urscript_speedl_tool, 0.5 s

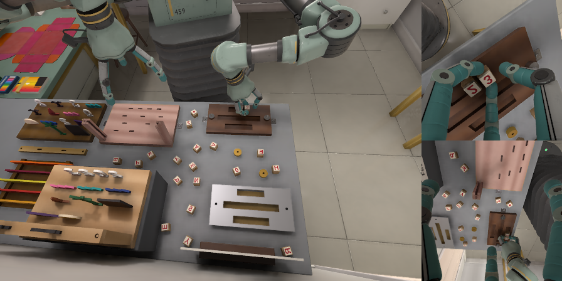R -233 361 397, 0 100 0, 50 0 87, 142, tips 0 -82 147, 71 41 147, -71 41 147. L 104 605 480, 36 93 -3, 93 -36 -7, 26, tips 0 21 146, 18 -10 147, -18 -10 146. Base. Camera 640, -6 87 49, 100 7 0

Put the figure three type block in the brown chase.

speedl(in_tool([0.000, 0.000, 0.000, 0.00, 0.00, 0.00]), a=5) # right
rq_move(0) # right
set_thumb([0.000, 0.000, 0.000]) # right
set_index([0.000, 0.000, 0.000]) # right
set_middle([0.000, 0.000, 0.000]) # right
speedl(in_tool([0.000, 0.013, -0.013, 0.00, 0.00, 0.00]), a=5) # left
rq_move(187) # left
set_thumb([0.000, 0.013, -0.001]) # left
set_index([0.020, -0.010, 0.000]) # left
set_middle([-0.019, -0.008, 0.002]) # left
set_base([0.000, 0.000, 0.000])
